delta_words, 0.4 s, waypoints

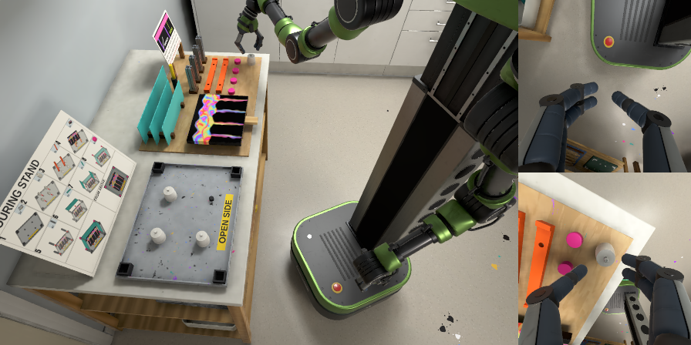R -61 859 1289, 4 100 2, 90 -4 43, 49, tips 0 -34 146, 12 32 147, -12 33 147. L 352 1145 332, -4 100 -2, 93 5 37, 20, tips 0 19 145, 12 -18 146, -12 -18 146. Base. Camera 1748, -2 82 58, 100 2 0

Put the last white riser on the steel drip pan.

R down 34 close 4t500504500i500496500m500496500 L right 0 tipaway 0 open 1t500500501i500500501m500500501 B500500500
